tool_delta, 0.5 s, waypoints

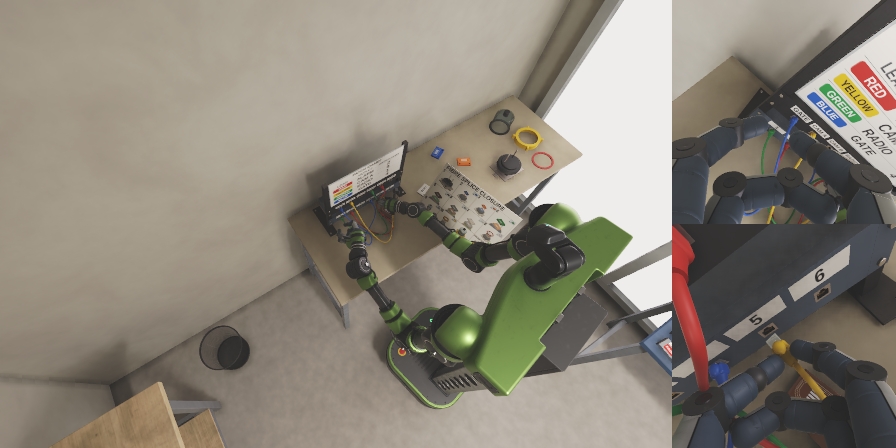R 174 1631 942, -28 72 64, 96 27 11, 0, tips 0 -8 145, 12 13 148, -12 -22 98. L -27 1400 678, -40 55 74, 51 -53 67, 0, tips 0 13 146, 12 -21 146, -12 22 97. Base. Camera 2552, -4 89 45, 100 5 0

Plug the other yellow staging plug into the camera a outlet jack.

R502496504495497497500t500509497i500480491m500500499 L500500501t500500500i500499500m500500500 B500500500
